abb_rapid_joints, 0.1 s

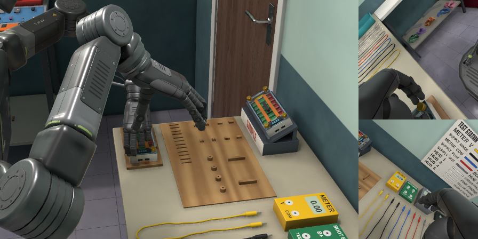R joints 126 56 -76 114 -91 99 -123, 434 -228 358, 0 0 -100, 100 0 0, 96, tips 15 -12 123, 21 106 124, 4 106 125, -13 107 122, -28 104 102. L joints 104 53 -110 111 121 -52 -60, 396 144 51, 0 1 -100, 20 98 1, 22, tips 15 -29 124, 23 -67 125, 7 -66 125, -10 -40 66, -21 -39 60. Torso joints 218. Base. Camera 300 -1028 856, 16 84 -52, 98 -19 0
T_ROB_R: MoveAbsJ [126.0,56.3,-76.1,114.3,-90.8,98.5,-122.6], vmax, fine, tool0;
T_ROB_R: g_MoveTo 96.0;
T_ROB_R: Set_thumb [15.0,-12.0,123.1];
T_ROB_R: Set_index [21.1,105.6,124.2];
T_ROB_R: Set_middle [4.0,106.2,125.3];
T_ROB_R: Set_ring [-12.5,106.7,121.6];
T_ROB_R: Set_little [-28.1,104.4,102.2];
T_ROB_L: MoveAbsJ [103.6,53.1,-110.4,110.5,120.7,-51.8,-59.6], vmax, fine, tool0;
T_ROB_L: g_MoveTo 22.4;
T_ROB_L: Set_thumb [14.8,-28.9,124.1];
T_ROB_L: Set_index [22.9,-67.1,125.3];
T_ROB_L: Set_middle [7.5,-65.6,125.2];
T_ROB_L: Set_ring [-10.1,-40.0,66.1];
T_ROB_L: Set_little [-21.0,-38.8,59.6];
Set_torso [218.2];
Set_base [0.0,0.0,0.0];

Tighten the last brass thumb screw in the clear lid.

T_ROB_R: MoveAbsJ [125.6,56.4,-76.4,114.4,-91.1,98.1,-122.6], vmax, fine, tool0;
T_ROB_R: Set_thumb [14.9,-11.9,123.1];
T_ROB_L: MoveAbsJ [109.1,56.3,-118.2,117.8,109.4,-38.6,-35.6], vmax, fine, tool0;
T_ROB_L: g_MoveTo 19.1;
T_ROB_L: Set_thumb [14.8,-29.3,124.2];
T_ROB_L: Set_index [23.7,-63.6,125.3];
T_ROB_L: Set_middle [6.9,-64.3,125.2];
T_ROB_L: Set_ring [-10.2,-40.0,66.2];
T_ROB_L: Set_little [-20.3,-38.9,59.7];
Set_torso [220.2];
Set_base [0.2,0.2,0.0];
